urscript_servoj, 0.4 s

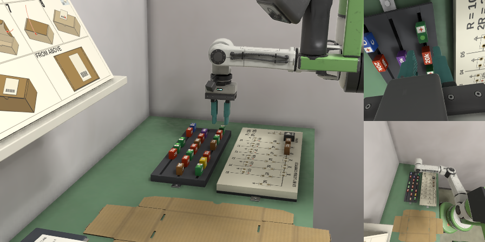R joints 88 80 -89 92 80 -92 94, 717 -438 50, -1 1 -100, -100 0 1, 29. Torso joints 369. Base. Camera 439 1061 530, 25 -92 -30, -96 -26 0
servoj([1.5296, 1.3964, -1.5453, 1.6138, 1.4035, -1.6096, 1.6487])
rq_move(177)
set_torso([0.369])
set_base([0.000, 0.000, 0.0000])

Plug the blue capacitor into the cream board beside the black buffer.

servoj([1.2373, 1.4272, -1.5272, 1.1602, 1.4193, -1.5531, 1.4901])
set_base([0.000, 0.000, 0.0002])
